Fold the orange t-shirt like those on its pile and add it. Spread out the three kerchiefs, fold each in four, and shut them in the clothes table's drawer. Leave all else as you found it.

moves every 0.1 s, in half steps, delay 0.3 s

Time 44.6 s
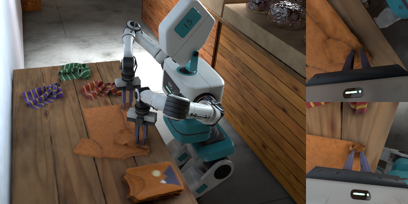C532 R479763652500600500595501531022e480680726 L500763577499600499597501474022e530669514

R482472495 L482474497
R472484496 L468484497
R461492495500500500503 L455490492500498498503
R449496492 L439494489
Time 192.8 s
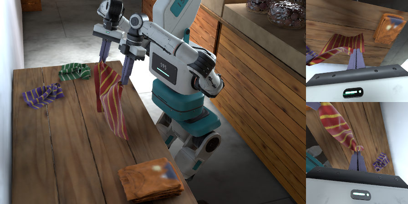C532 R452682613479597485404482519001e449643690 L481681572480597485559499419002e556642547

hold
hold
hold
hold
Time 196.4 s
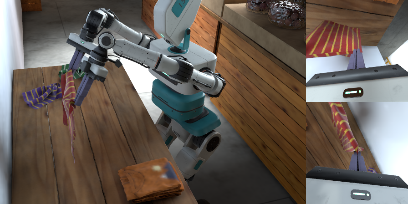C532 R419683587460586470411470533001e447648678 L437683533459587471555498417002e534652552

hold
hold
hold
hold
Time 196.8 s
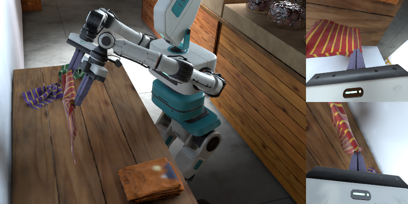C532 R419683587460586470411470533001e447648678 L437683533459587471555498417002e534652552

hold
hold
hold
hold
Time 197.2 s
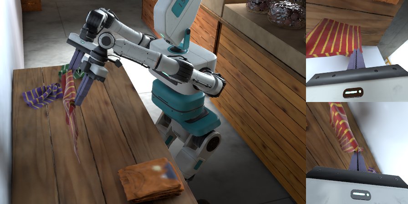C532 R419683587460586470411470533001e447648678 L437683533459587471555498417002e534652552

hold
hold
hold
hold
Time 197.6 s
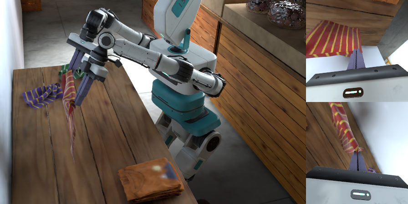C532 R419683587460586470411470533001e447648678 L437683533459587471555498417002e534652552

R506522504502500498500 L508522501500502496500
R514544505504500496500 L514546503502502494500
R519554507506502494500 L518556503502502494500
R521552506506502494500 L520554504501504492500
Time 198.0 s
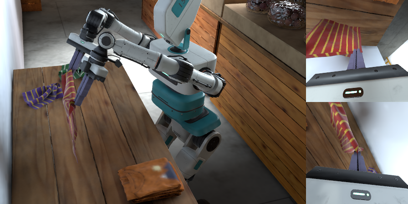C532 R419683587460587470411470533001e446649678 L437683533460587471555498417002e535652551

R521550508504500494500 L523552506501504492500
R523550508504500494500 L523552508503504492500
R525548508505500492500 L525550508503504492500
R527546506505500492500 L527550506503504492500e517510483
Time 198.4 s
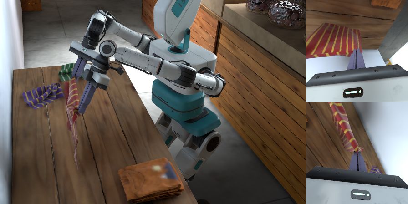C532 R424695588463589474410472533001e444652679 L441695534463589473552496415002e538656546

R529548508505500492500 L529548508503504492500
R529546510506500494500 L531546510503506490500
R531544512506500494500 L533546511503506490500
R533544511505500492500e496506500 L535546511505506492500
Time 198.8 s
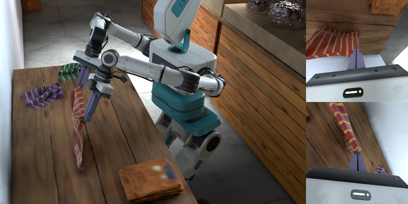C532 R429706589468592477408476532001e442656679 L446706535467591476550495413002e542659542

R535544511505500492500 L537544511505506492500
R537542511505500492500 L537542511503506490500
R537542513505500492500 L537542511503506490500
R537542513506500494500 L537542511503506492500
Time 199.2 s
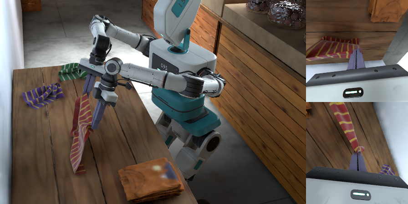C532 R436715592473594481407480531001e441658679 L454716538472594480545495411002e546662537

R537542513506498494500 L537542511503504492500
R537540511506498494500 L537540511503504492500
R537540511505498492500 L537540513505506492500
R539540511505496492500 L539540511505506492500
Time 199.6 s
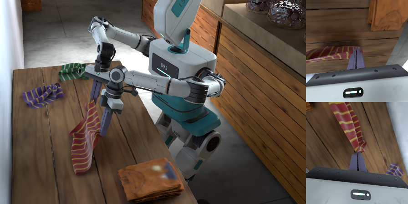C532 R443724594477596484406483531001e440660678 L461724540477596483541494409002e549664535

R539540513506494494500 L539540511503504492500
R539538513504496494500 L539538513503504492500
R541538513506496494500 L539538513505504492500e519508490
R541536513506496494500 L539538513506504494500
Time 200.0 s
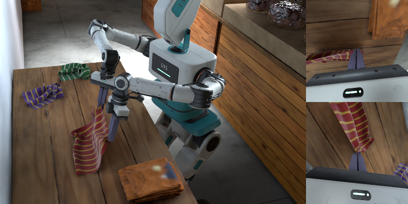C532 R452734597483598488405487527001e439664676 L470734543483598487537494407002e555669531

R541534513506494494500 L541536513504504494500
R541534513506494494500 L541534515503504492500
R541534513506496494500e503506486 L541532513505504492500
R543534515506498494500 L543532513506504494500
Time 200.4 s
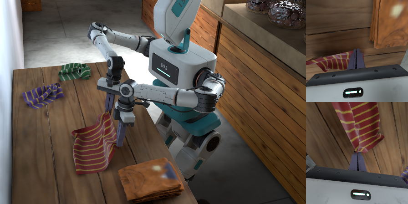C532 R460741600487599491404490524001e438666674 L478741546487599490535495406002e558670529

R545530514504500494500 L545532512504502494500
R545530514504500494500 L545530514504500494500
R545528514504500494500 L545528516504500494500
R545528514504500494500 L545528514504500494500
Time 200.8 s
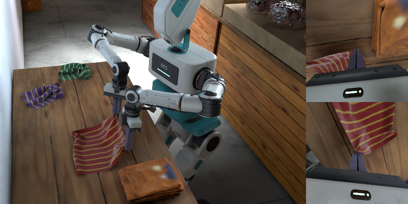C532 R471749603492600495402494521001e439669670 L488749549492600494531497405002e564674527

R545526514504500494500 L545528514504500494500
R547526514504498494500 L547526514506500496500
R549524514504498496500 L549524516506500496500e530506496
R547522514504500496500 L545522514504500494500
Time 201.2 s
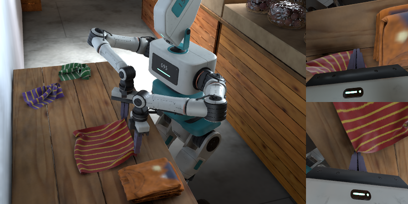C532 R480756607497600498402497521001e439672667 L498756552497600496531498405002e569677525

R529514510 L527512510
L510504503
R500500500500500498500
hold
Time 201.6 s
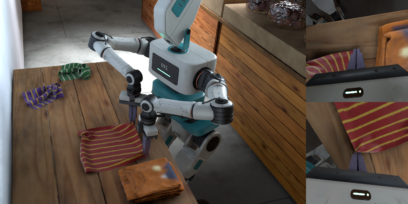C532 R490761610500600500402500521001e441674662 L508761555500600499531499405002e575679524

hold
hold
R513502507506500494500 L511502509506500494500
R525504514509500487500 L523504516511500487500
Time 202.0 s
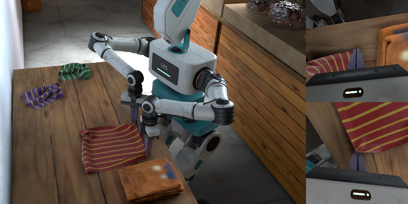C532 R491761610500600500402500521001e441674663 L508761556500600499531499405002e575679524

R529504516511500485500 L529506518513500485500
R529504516511500483500 L531504518513500485500
R531502516511500483500 L531502518511500485500
R531500516511500485500e500510496 L529500518511500485500
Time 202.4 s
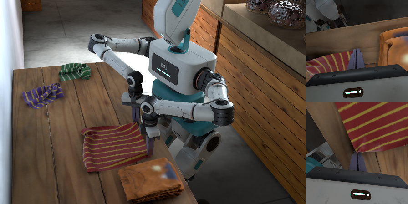C532 R494761612506600505402505521001e440676662 L512761558506600505531502405002e574679524

R531500516511500485500 L529500516511500485500
R531500516511500485500 L531502514511500485500
R531500514511500485500 L531502514511500485500
R529500512509500487500 L529500514509500487500
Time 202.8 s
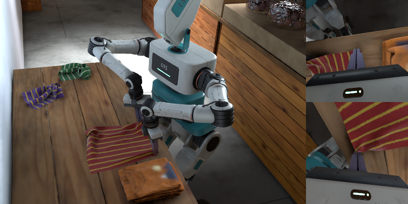C532 R502762616519597514404516522001e440680661 L519762562519597514532508406002e574681524

R519500509505500492500 L519498509505500492500
hold
hold
hold
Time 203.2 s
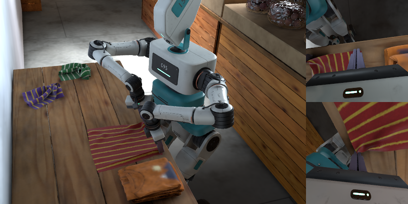C532 R507762618528594520405523523001e440684660 L525762565527594520533511406002e575682524

hold
R500500500496500504500 L500504500492502507500
R500500502493500511500 L500508502485502513500e510490501
R500498502491498513500 L502506502481502516500e514486501
R498498502493498511510 L502506498481500514510
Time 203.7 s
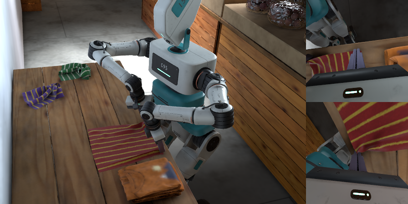C532 R507762618528594520405523523001e440684660 L525762565527594520533510406002e575682524

R498498502496500506506 L500504496489500509507
R498498502498500502510 L500502496496500504513
R498498502 L502502496
R500498504500500500506 L502502494500500500511
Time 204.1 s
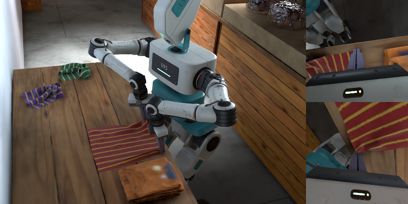C532 R507761619520597515404516521003e441680660 L525763565517598506531501405003e577680524

R500498504 L503502492
R498498502500500500506 L503502490500500498518
R498498502 L503502488
R498498504500500500506 L503502490500500500526
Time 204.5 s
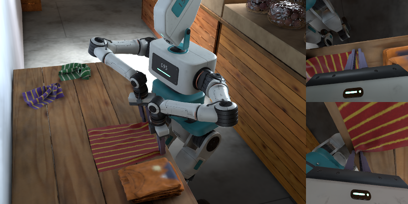C532 R507761619519597514404516521017e441680660 L525763564516599506531500405012e578680524

R498498506 L505502490
R498500504500500500506 L505502490500500500508
R498500504 L503502490
R496500506 L503502492
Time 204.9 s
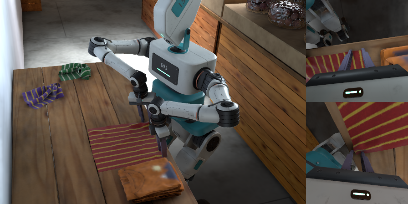C532 R507760620519597514404516521029e440679661 L526763561516599506531500405038e581681524

R497500512 L504502494
R495500516 L504502494
R494500521 L502502494
R492500525 L502502494500500500503
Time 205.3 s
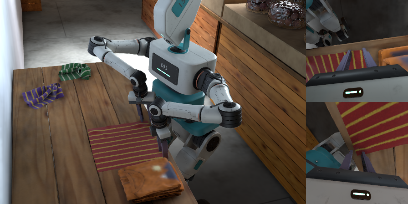C532 R506760622519597514404516521035e439679663 L527763560516599506531500405046e582681524

R492500527500502502500
R490498523500504502500 L500498496
R487486517500510504500e496478522 L498486496498500502500
R485470513499518508503 L494472496498500506500
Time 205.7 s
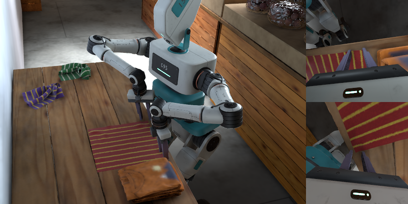C532 R505760627519597514404516521035e437679667 L527763558516599506531500405046e583681524

R483454509499522510500 L492454497499500508500
R483446507499522510504 L490444495497500508500
R481442508499522510500 L489440493496500506500e512476505
R477444512499522510500 L488442495498500506500e510474505
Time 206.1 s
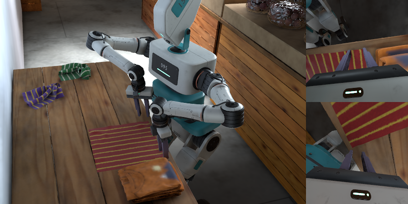C532 R502756630516598511406512531035e437672673 L526759558513599505531500405049e586680524

R473448514497524508500 L486446495498500506500
R469452516497528508503 L484450497498498504500
R465454519497528510500 L480452504498496504500
R460456523495528510500e507470562 L477452508498496506500
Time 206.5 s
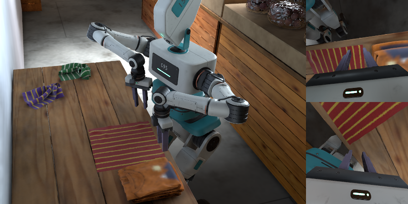C532 R497743632510599507412506546039e437664681 L524746556507600503531500405049e588675525

R454456528495528510500e508474572 L473452510496498506500
R448456530495530510503 L469452514496496506500
R442456531495530510500 L465452517498496506500
R441454535497528510500 L463454519498498506500
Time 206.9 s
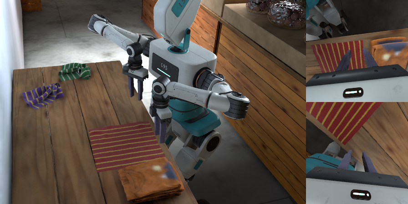C532 R489733637504600501424502565042e438658695 L519735557503600501534500406049e585670526

R435454537497528510500 L460452523498498506500e465464515
R431456540495530510503 L456452526498496506500
R427456544495530510500e516512577 L454452528498496506500
R423456546495528510500e520514571 L452452530496496506500
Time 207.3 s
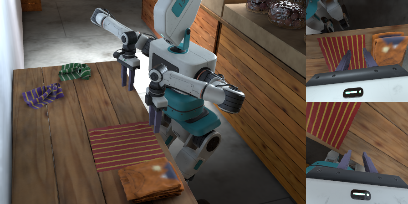C532 R478724643497600497438500578045e439657708 L512726560499600500535500406049e580666527

R418456549497528510500e519518565 L450452532496496506500
R419460546497528510500 L452456532498498506500
R450476530499516508500 L470474520
hold
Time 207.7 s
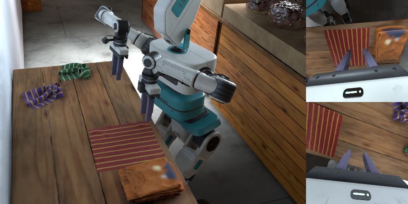C532 R460713654488599494459500591048e444662729 L501714567494600497538500408049e568656533

hold
R500500498
hold
hold
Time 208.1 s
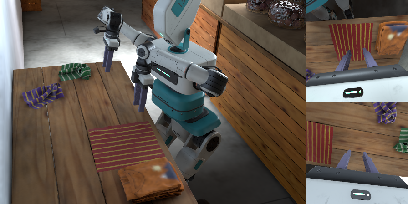C532 R451709659483598494468500595048e445664733 L496709571492600497539500408049e565654535

L500500500 B500500497
B500500489
B500500477
R500500502500502500500 B500500465
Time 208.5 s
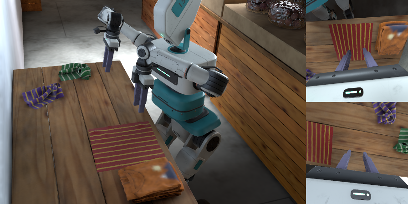C532 R451709659483598495468500595048e445664733 L496709571492600497539500408049e565654535

L498500502 B500500454
B500500444
B500500436
B500500431
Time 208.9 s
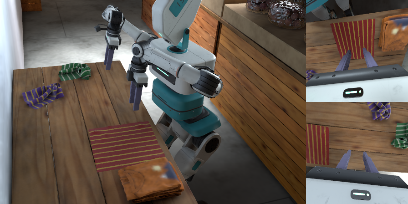C532 R452709669483598497479500598048e453663743 L487709577492600498529500404049e552654534

R500500502 B500500427
B500500424
B500500424
B500500426
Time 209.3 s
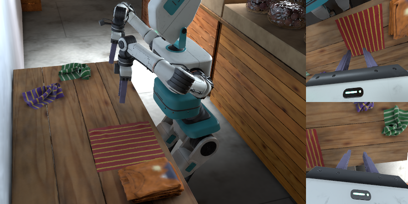C532 R457709690482598500499500600048e473664762 L472709593491600499509500400049e527654537

B500500430
B500500436
B500500443
R500500498500500500500 B500500452
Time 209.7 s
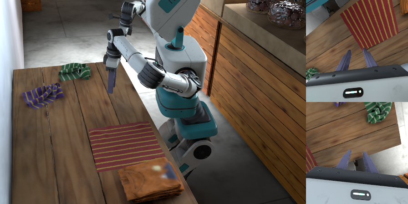C532 R467709711483598504522500598048e500664778 L460709613492600501486500401049e501654546

B500500463
B500500474
B500500486
R498500498 L500500498
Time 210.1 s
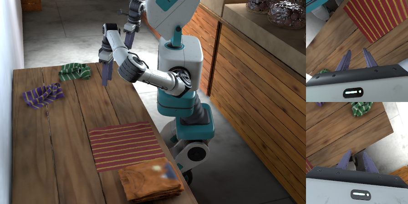C532 R476709724483598506536500593048e518664784 L455709627492600502472500404049e485654556

hold
hold
hold
hold
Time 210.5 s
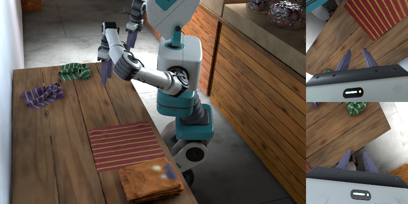C532 R477709725484598507538500592048e521664785 L454709630492600503469500405049e483654557

R465506489500490502500 L480506500500498504500
R430512477500480506500 L460512499503496508500
R414516475501476508500 L452516498503496508500
R416514475501476508500e460496479 L454516498503498508500
R416514475501478508500e460496477 L456514499503498508500
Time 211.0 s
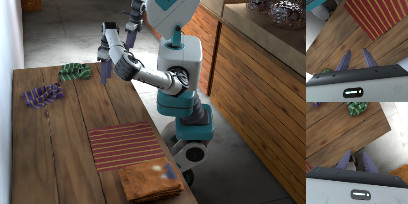C532 R472710724482598506534500594048e517663783 L451710630490599503470500405049e482655557

R416514475499478508500e460500477 L454514498503496510500
R416514473499476508500e460504477 L454514500503496510500
R416514475501476510500e460504475 L454514500501496508500
R416514475501476510500e462506475 L454514498501496508500
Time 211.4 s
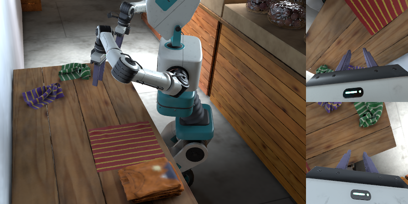C532 R454713718477597503517501599048e507663778 L441713629484599505472500404049e480657557

R416514475499476510500 L456514497503496510500
R416514473499476510500 L454512500503496510500
R416512473501476508500 L454512500503498510500
R416512475501476508500 L454514500503498510500
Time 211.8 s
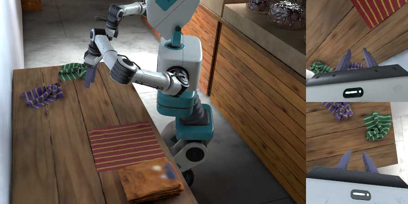C532 R436716712472596498499502600048e499664772 L431717629478597505475499403049e479659558

R418514474501478510500 L454514496503496508500e494504504
R416514473499478510500 L454514498503496508500
R422512474499478508500 L458512499503496510500
R451506484500486506500 L474508500
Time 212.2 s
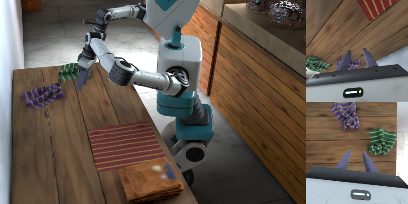C532 R418719706468594493481501598048e489667764 L421719628471596507477500403049e477661559

L492502501
R498498500
hold
R500500502500500500509 L494502502
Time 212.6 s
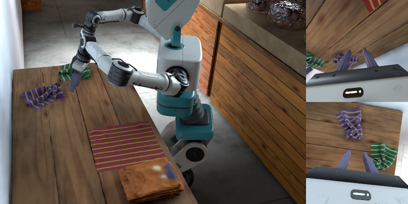C532 R405722702465593489469500595048e484669759 L413722628467594507480500402049e476662560

R503500508500498500500 L459514515500504504500
R505498514500496502516 L422526528503508508500
R507500517498496500500 L406534533503510508500
R507500515498496500507 L408536531503512508500
